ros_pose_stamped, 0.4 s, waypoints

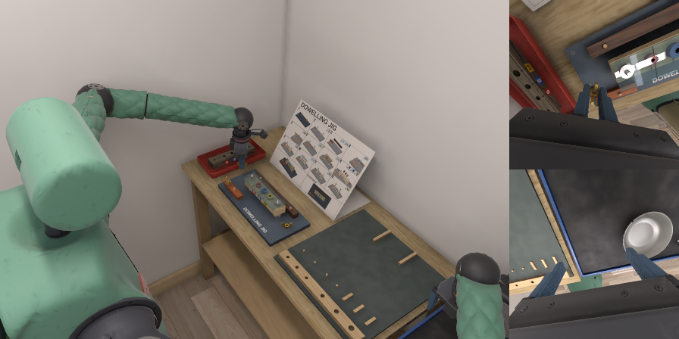R 810 -331 200, 0 0 -100, 0 -100 0, 110. L 744 583 107, 0 0 -100, -59 -81 0, 16. Camera 72 -575 1210, 41 65 -65, 85 -53 1
right_pose: {position: {x: 0.8103, y: -0.3314, z: 0.1999}, orientation: {x: 1.000, y: 0.000, z: -0.001, w: 0.001}}
right_gripper: {position: 0.1100}
left_pose: {position: {x: 0.7443, y: 0.5826, z: 0.1071}, orientation: {x: 0.951, y: -0.310, z: 0.001, w: 0.001}}
left_gripper: {position: 0.0157}

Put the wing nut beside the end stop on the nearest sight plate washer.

right_pose: {position: {x: 0.8111, y: -0.3315, z: 0.1995}, orientation: {x: 1.000, y: 0.000, z: 0.000, w: 0.001}}
left_pose: {position: {x: 0.7513, y: 0.5252, z: 0.1255}, orientation: {x: 0.951, y: -0.309, z: 0.000, w: 0.001}}
left_gripper: {position: 0.0080}
